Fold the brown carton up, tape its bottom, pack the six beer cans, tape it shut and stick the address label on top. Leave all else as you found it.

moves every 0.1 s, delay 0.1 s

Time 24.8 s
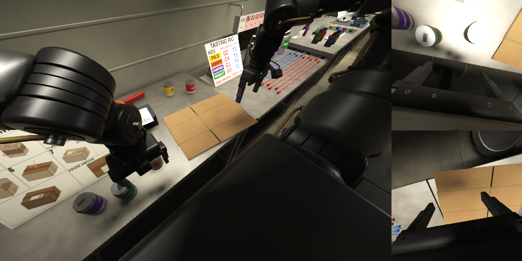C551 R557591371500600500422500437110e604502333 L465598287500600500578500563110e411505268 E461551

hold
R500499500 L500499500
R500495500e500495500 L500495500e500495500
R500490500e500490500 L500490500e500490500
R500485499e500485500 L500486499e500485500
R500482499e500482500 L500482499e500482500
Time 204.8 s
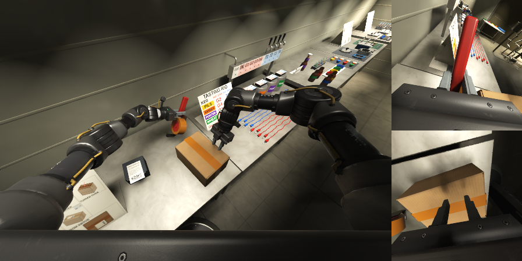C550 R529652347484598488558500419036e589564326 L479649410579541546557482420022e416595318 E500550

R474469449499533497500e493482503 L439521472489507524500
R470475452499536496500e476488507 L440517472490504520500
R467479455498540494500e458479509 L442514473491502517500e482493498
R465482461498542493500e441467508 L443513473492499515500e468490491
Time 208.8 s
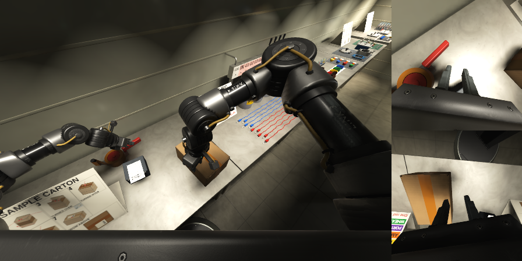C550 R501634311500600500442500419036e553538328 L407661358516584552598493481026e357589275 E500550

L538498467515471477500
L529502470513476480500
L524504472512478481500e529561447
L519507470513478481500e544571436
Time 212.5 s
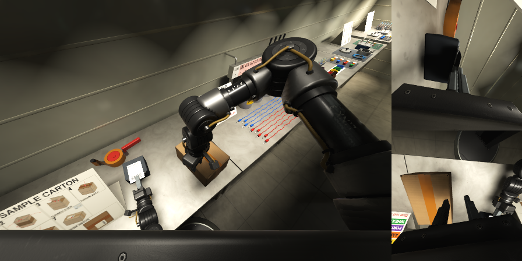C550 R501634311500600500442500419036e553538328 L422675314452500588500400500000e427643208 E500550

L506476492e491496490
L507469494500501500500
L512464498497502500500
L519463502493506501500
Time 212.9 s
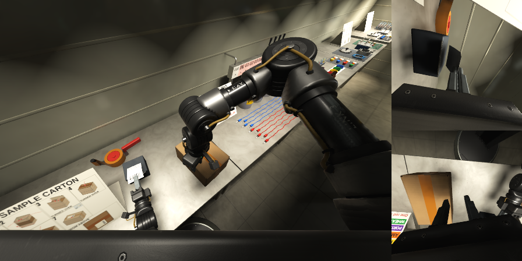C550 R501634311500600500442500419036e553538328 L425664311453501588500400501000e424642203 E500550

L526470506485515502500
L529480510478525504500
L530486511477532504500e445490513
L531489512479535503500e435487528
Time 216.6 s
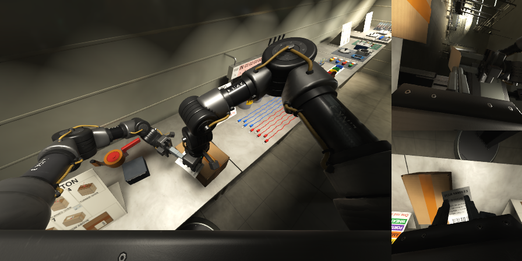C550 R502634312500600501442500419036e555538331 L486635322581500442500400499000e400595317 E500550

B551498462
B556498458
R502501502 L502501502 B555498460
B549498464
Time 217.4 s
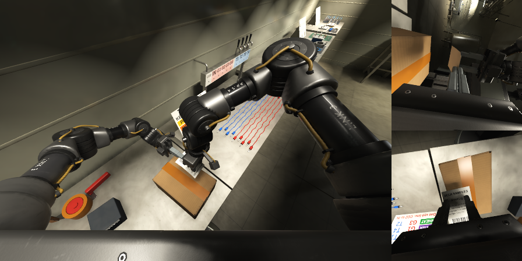C550 R501634310499600500442499419036e553538326 L486636321581500442500400500000e399594311 E500550

L498498495
hold
hold
hold
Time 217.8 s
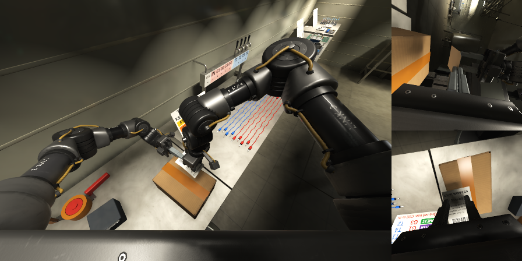C550 R502634311500600500442500419036e554538329 L486635322581500442500400500000e399595314 E500550

hold
hold
hold
hold
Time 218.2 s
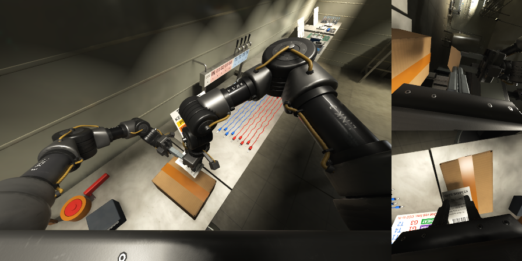C550 R502634311500600500442500419036e553538328 L486635321581500442500400500000e399594312 E500550

hold
L500512501
L499523500
L500529499
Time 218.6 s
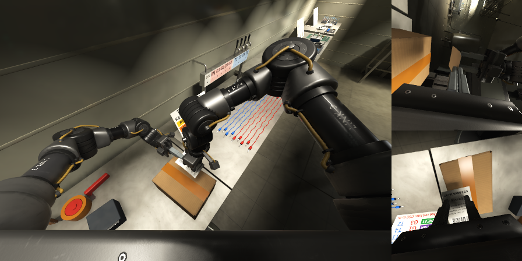C550 R502634311500600500442500419036e553538328 L486637321581500442500400500000e400595313 E500550

R500502499 L500532500
R500512500 L500533500
R499524500 L500531500
R499534500 L500527500
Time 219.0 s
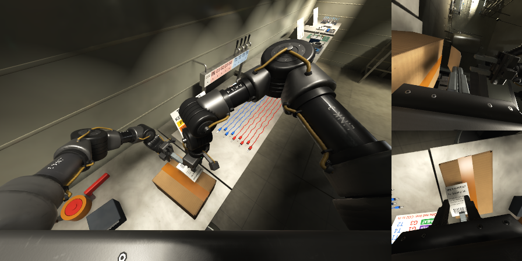C550 R502636311500600500442500419036e553540329 L486651321581500442500400500000e409599314 E500550

R499541500 L499530500
R499543505499500500500 L498530501497500498500
R499487509 L499502507498500499500
Re505471500
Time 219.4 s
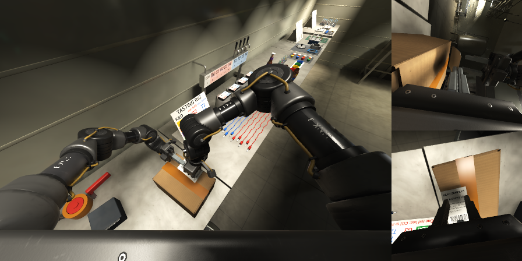C550 R501652312500600501442500419036e550554333 L486655325581507442505400495000e411599319 E500550

hold
hold
hold
L503498497
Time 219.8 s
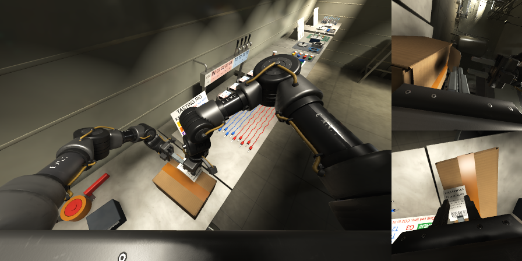C550 R501644311500600500442500419036e553546329 L486654323582508443506400495000e411597315 E500550

hold
L501497499
L499496500499500497500
L495494501498500496500
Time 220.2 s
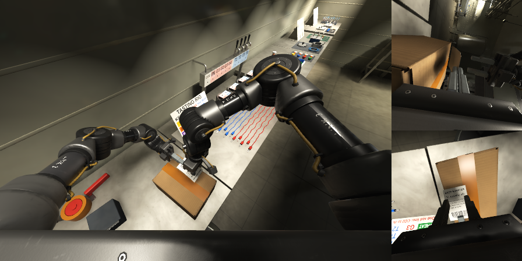C550 R501644311500600500442500419036e552546329 L486654323581506442505400496000e411598315 E500550

L492493503497500496500
L490494504497500496500
L491497503498500497500
L494499502498500498500
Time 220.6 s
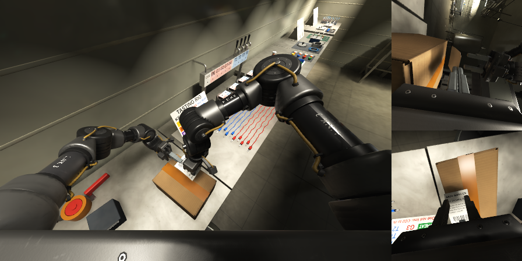C550 R501644311500600500442500419036e552546329 L482652324581500442500400500000e411597316 E500550

L497499501
hold
L500500500500500499500
L500500499
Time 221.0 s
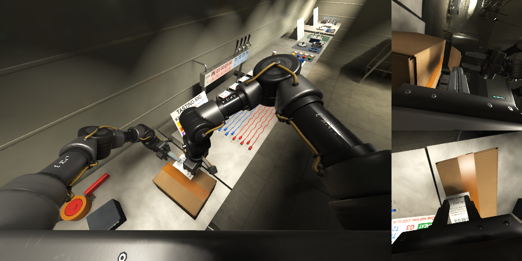C550 R501644311500600500442500419036e552546329 L481651325581497442498400501000e412597316 E500550

hold
hold
L500500500
hold
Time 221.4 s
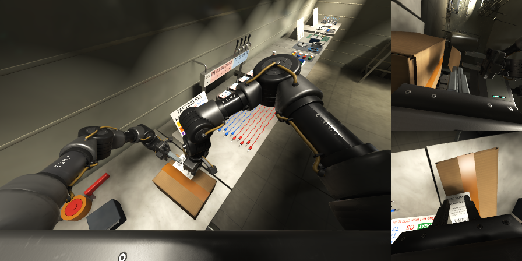C550 R501644311500600500442500419036e552546329 L481651325581497442497400501000e412598316 E500550

L500508500501500502500
R500501500 L500517501501500503500
R495509503 L500520500501501503500
R490520507 L501518500
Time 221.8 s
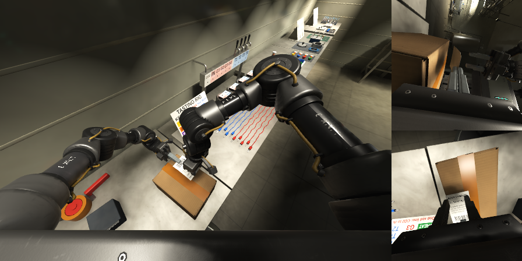C550 R500645311500600500442500419036e551548329 L481657325581500441500400500000e416599316 E500550

R488528508 L500513500
R489531507501500500500 L500509500
R493532505
R497531502e492522497
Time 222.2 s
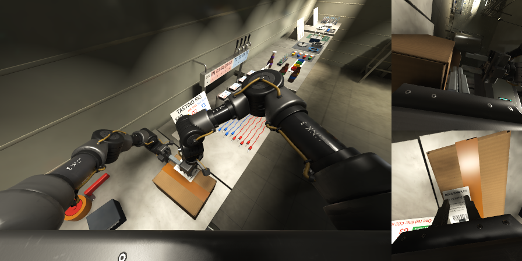C550 R496656314500600500442500419036e547555328 L481661325581500441500400500000e419602315 E500550

R500525500
R501518499 L501500500500500500510
R501509499 L500499500
R500505500 L500498500
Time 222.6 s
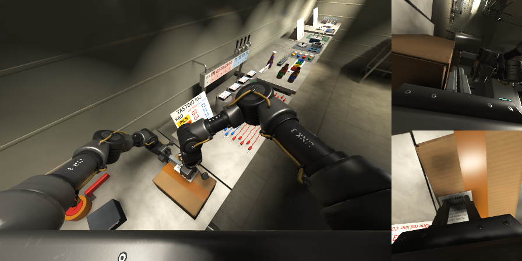C550 R496666314500600501442500419036e545564328 L481661325581500441500400500010e420602315 E500550

L499498500
L499498501
L494498504
L489499508
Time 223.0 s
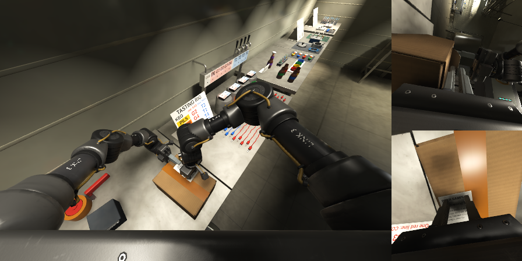C550 R496666315500600501442501419036e545564328 L480660326581500441501400500010e419601316 E500550

L485499512
L485499512
L484499512
R500504500 L484499512500500500540
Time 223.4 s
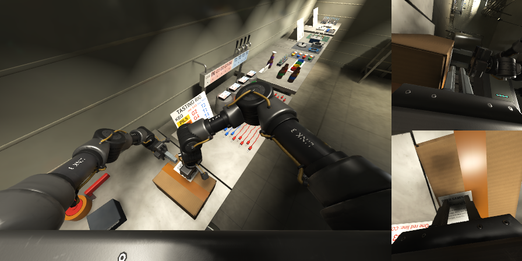C550 R496666314500600501442500419036e545564328 L474660330581500441501400500010e420601316 E500550

R499499501 L483492513500500500540e490496500
R498492502 L481481514500500500540e478486504
R492488506 L483468512500499500537
R485490509 L489460507
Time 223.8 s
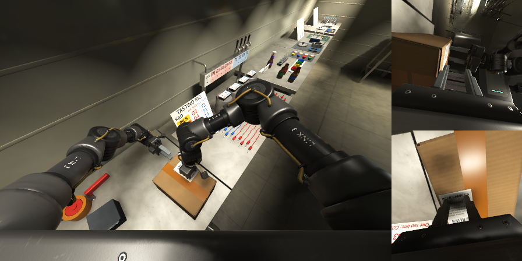C550 R495664315500600501442500419036e545562327 L467654335581501441501400500044e416599316 E500550

R483497510 L495461503
R485505510 L498469501
R491511507 L500480500
R496513504 L500488501
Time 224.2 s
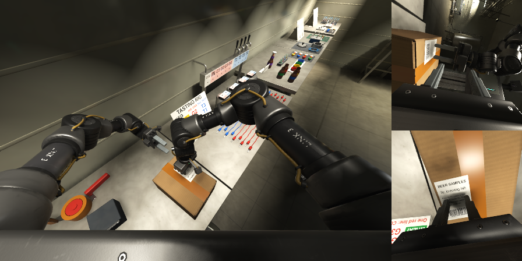C550 R489664319500600500442500419036e541562326 L465639337581501442501400500059e405586319 E500550

R500509501 L501495500
hold
R501505500
Re503506500
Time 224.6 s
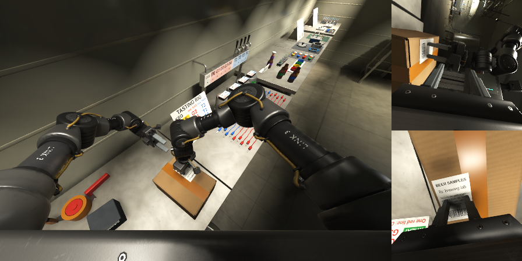C550 R488666320500600501442500419036e539564326 L465637337581501442501400500059e403584319 E500550

R500499501e502508500
R498492502 L500500501
R492489506
R486490510
